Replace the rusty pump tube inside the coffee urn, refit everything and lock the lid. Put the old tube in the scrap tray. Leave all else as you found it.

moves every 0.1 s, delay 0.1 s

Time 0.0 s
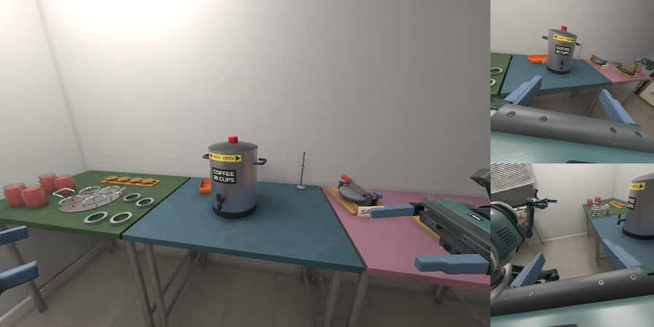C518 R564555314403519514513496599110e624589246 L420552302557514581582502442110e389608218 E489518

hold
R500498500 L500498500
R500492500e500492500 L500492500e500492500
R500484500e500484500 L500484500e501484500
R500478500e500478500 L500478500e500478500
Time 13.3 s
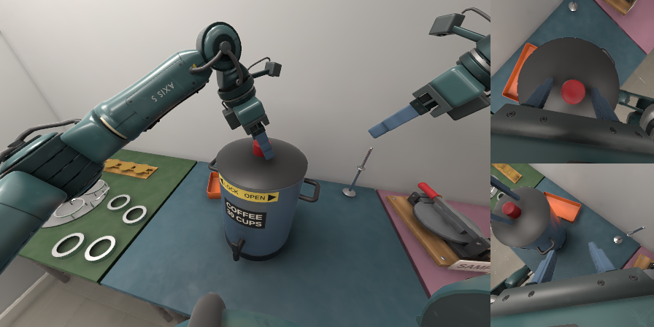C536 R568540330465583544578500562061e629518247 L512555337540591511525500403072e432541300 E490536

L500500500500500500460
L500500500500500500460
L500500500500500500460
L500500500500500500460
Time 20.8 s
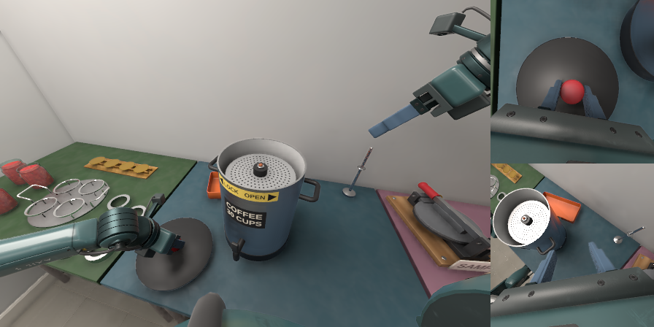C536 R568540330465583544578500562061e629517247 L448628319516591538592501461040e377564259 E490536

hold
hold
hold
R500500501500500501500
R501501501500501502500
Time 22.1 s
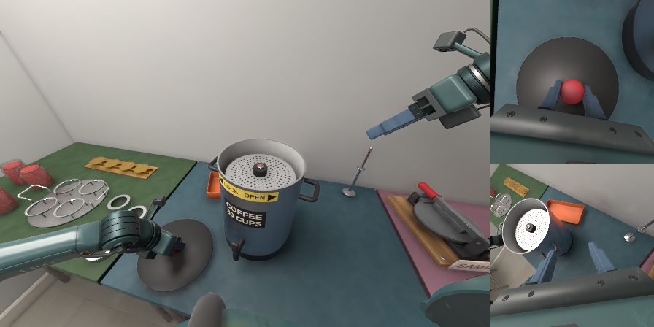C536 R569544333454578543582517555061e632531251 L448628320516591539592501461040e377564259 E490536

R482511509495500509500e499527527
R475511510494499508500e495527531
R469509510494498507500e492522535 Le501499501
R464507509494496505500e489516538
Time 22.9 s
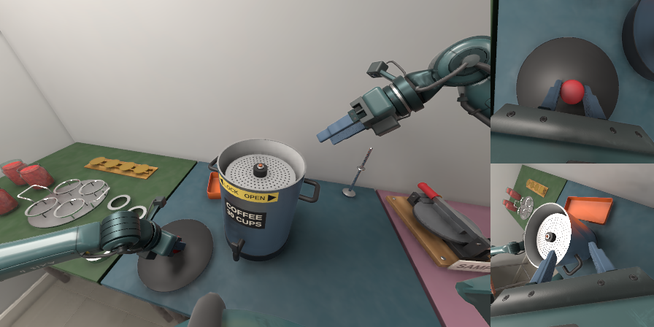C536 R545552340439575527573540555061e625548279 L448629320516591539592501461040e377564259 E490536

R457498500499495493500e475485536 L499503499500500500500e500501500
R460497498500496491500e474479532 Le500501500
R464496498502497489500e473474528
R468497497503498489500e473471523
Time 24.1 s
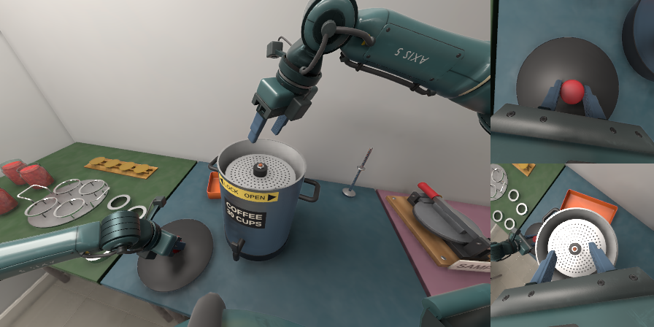C536 R510548338473591531579502562061e595519305 L448628320516591539592501461040e377563259 E490536

hold
hold
R500502500
R500508500 L499501500
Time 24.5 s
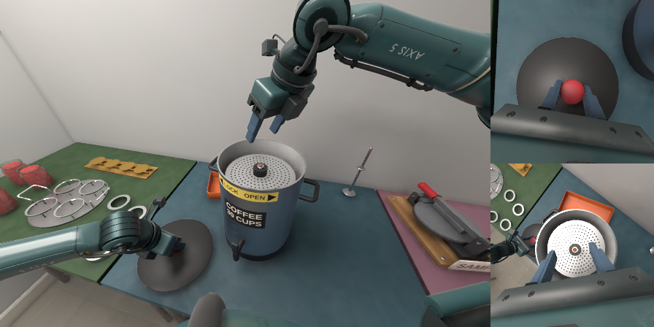C536 R510548338474591533579500561061e594518305 L448628320516591539592501461040e377563259 E490536

R499515501 L499500500500500500530
R499522501 L499499500
R499525500 L500497500
R500524499 L500496500
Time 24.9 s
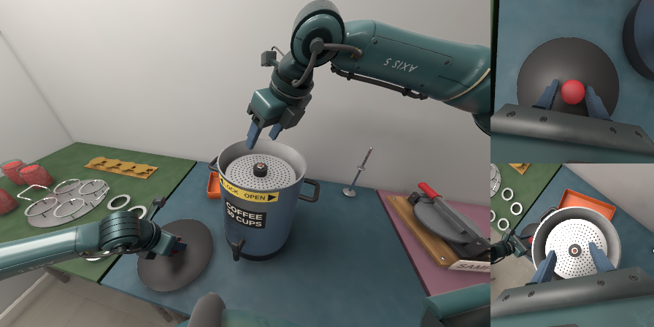C536 R510555338474591532579500561061e596522306 L448628320516591539592501461060e377563259 E490536

R500522500 L500496500
R500520500 L500497500
R500519500
R500518500
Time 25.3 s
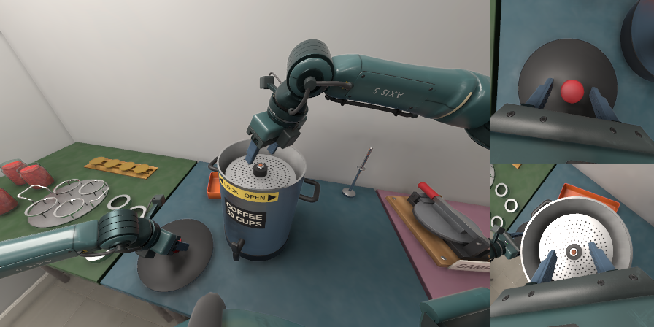C536 R509564338474591533579500561061e597526306 L448627320516591539592501461070e377563259 E490536

R500518500
R500517500e501503500
R500514500
R500508500
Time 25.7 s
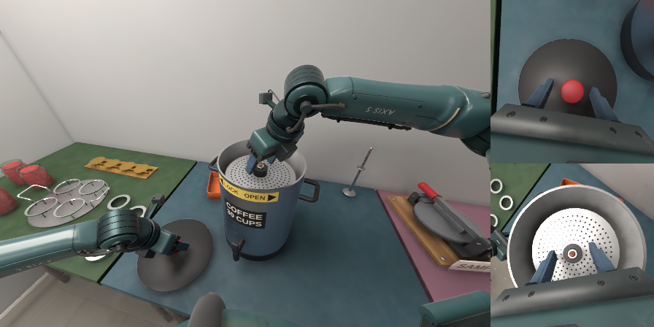C536 R510571338474591532579500561061e597528307 L448627320516591539592501461070e377563259 E490536

hold
hold
R500500500500500499460
R500500500500500499460
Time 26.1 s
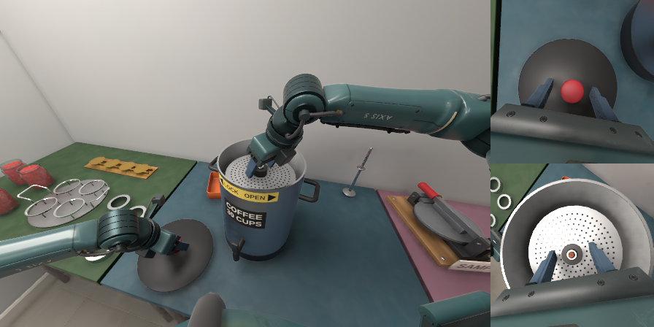C536 R510573338474591533579500561061e597528307 L448627320516591539592501461070e377563259 E490536

R500500500500500500460
R500500500500500500460
R500500500500500500462
hold
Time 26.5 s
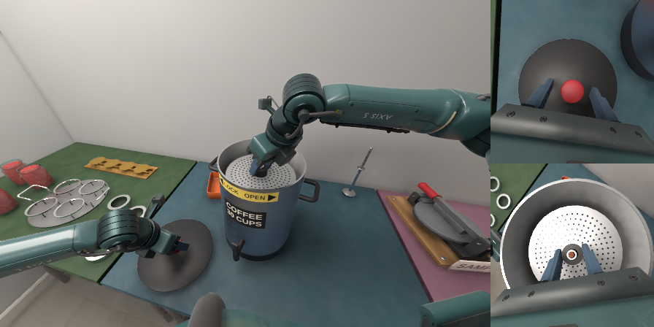C536 R510573338475591533579500561037e597528307 L448627320516591539592501461070e377563259 E490536

hold
hold
R500491500 L500491500
R500482500 L500481500
R500473500 L500468500
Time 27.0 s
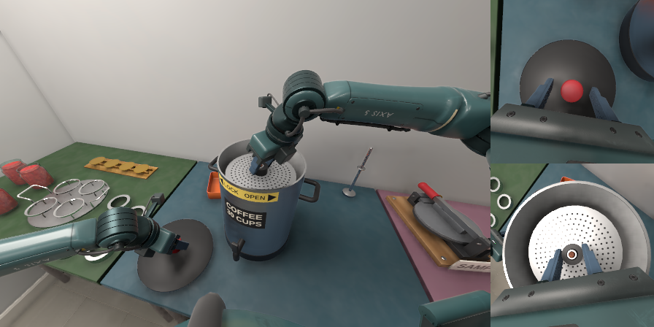C536 R510571338475591532579500561036e597528307 L448624320516591539592501461070e377562259 E490536

R500468500 L500458500
R502466501 L501451501
R507467502500501500500 L501449501
R521474508500505500500 L501448500
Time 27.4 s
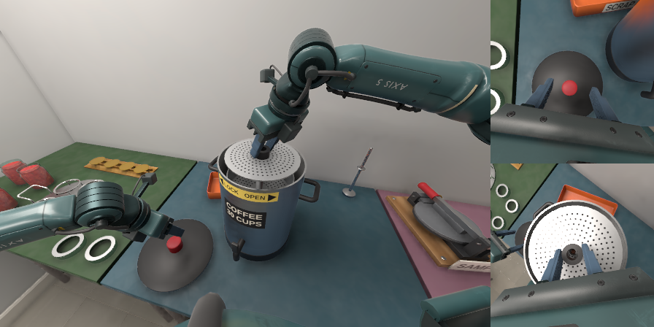C536 R510558338475591532579500561036e596523306 L448606320516591539592501461070e375556259 E490536

R536484515500508500500 L500447500e499474503
R545492519500509500500e526505482 L501447501
R549498520500510500500e526506481 L500448501
R549500520500510500500 L500448500
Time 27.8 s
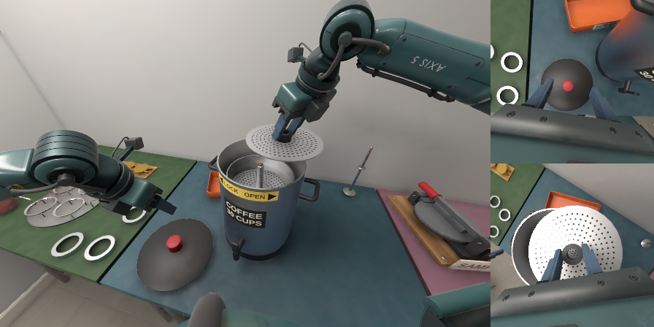C536 R528551346479591535587500550036e606523298 L448580319516591539592501461070e375542261 E490536

R550502520500510500500 L501448501
R550504521500510499500 L505449502
R549509520500510499500 L511451504500501499495
R545517519500509500500 L524461508500503499500
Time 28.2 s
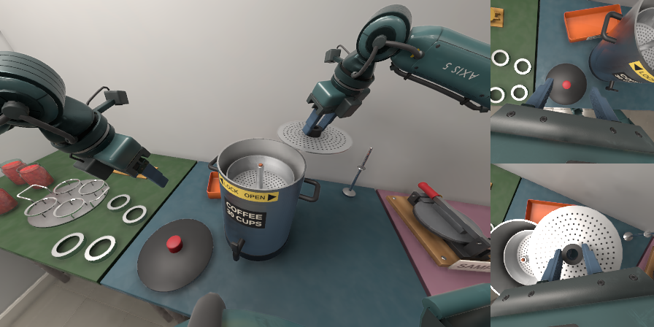C536 R547553354484591538592500539036e613527293 L450561320516591539592501461069e377536263 E490536

R541526517500508500500 L537472512500504500496
R534536514501507499500 L546485514501505500500
R526543511501506499500e511514488 L550495515501506500496
R516547506e509511489 L550500516501507500500
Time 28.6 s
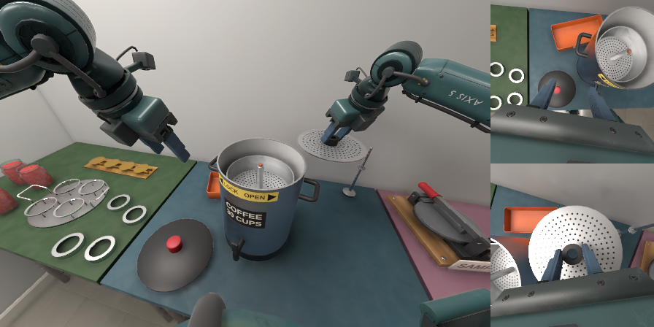C536 R564568361490591540596499527036e620535286 L469551325519591538589500454057e392527279 E490536

R509550504500502500500 L550500516501507499496
R504552502 L550500516501506499500
R501552500 L551500516501506499495
R500552499 L551501515501506499500
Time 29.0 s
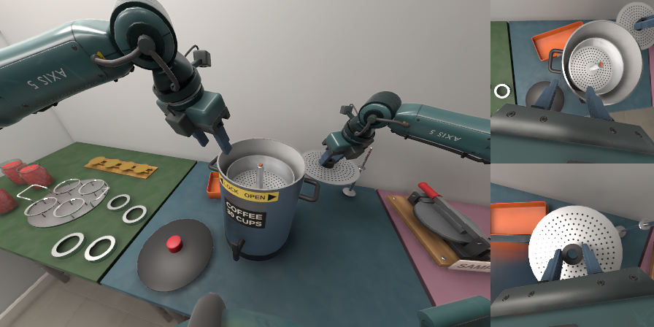C536 R567590362490591540597499525036e622541284 L491551332523590536584500445048e410525290 E490536

R500552500 L549502515502506499497
R500551500 L544508513502506500500
R500551500 L537516511501505500500
R500552500e496510506 L522520507
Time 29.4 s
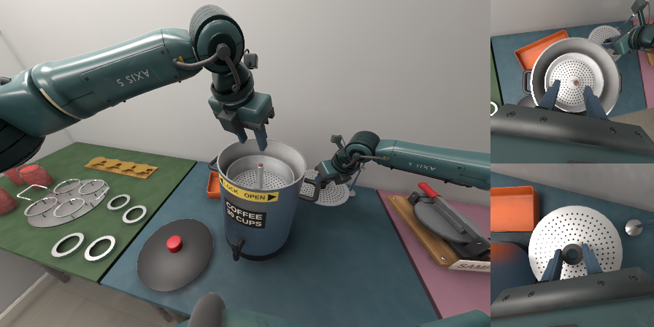C536 R567610362490591540597499525036e621545285 L508553337526590535579501439045e423524295 E490536

R500551499 L508519503
R499544499 L500512500
R500537499
R501526500 L500500500
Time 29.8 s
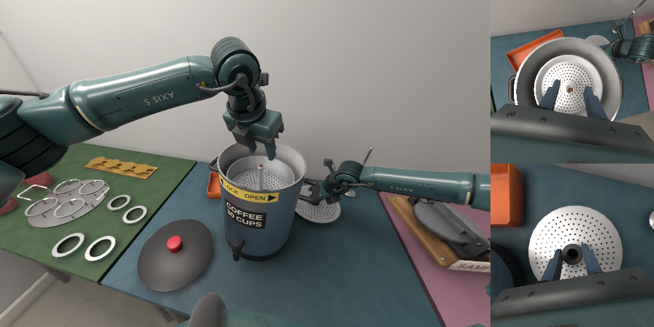C536 R567631361490591540597499525036e619551288 L512560338527590535579501438045e427528297 E490536

R500516500
R500507500
R500502500
hold
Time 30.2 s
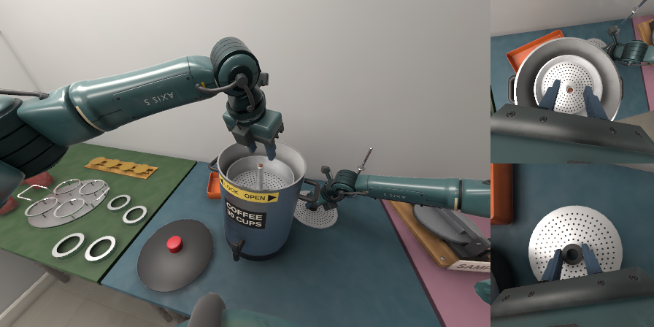C536 R567637362490591540597500525036e617553290 L512560338527590535579501438045e427528297 E490536

hold
R501500500 L500507500
R501500500500500500526 L500514500
R501499500 L499520500
R500497500 L499521499
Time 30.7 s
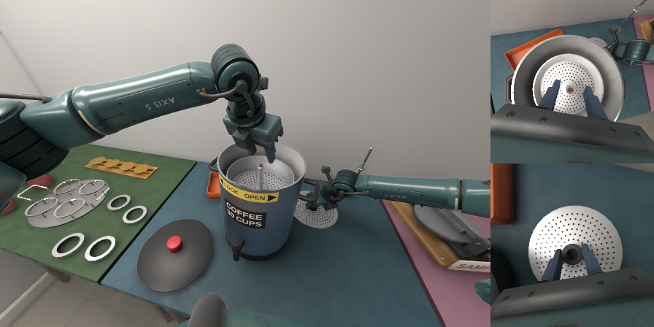C536 R567637362490591540597500525039e618553289 L512563338527590535579500438045e426530297 E490536

R499496500 L500520499
R500496500 L500518500
R500497500 L500516500
L500514499500501500500
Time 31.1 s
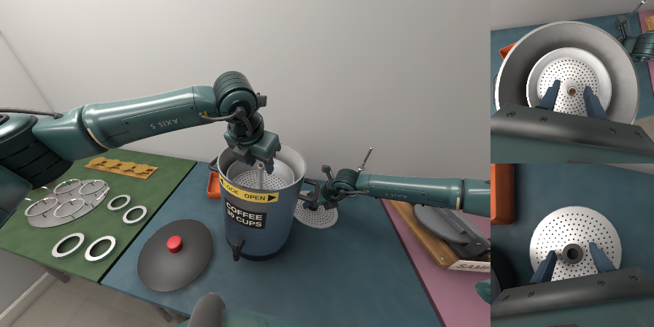C536 R567635361490591540597500525062e618553289 L512571338527590535579501438045e425534298 E490536

L500508500
L500503500
hold
L500500500500500500460
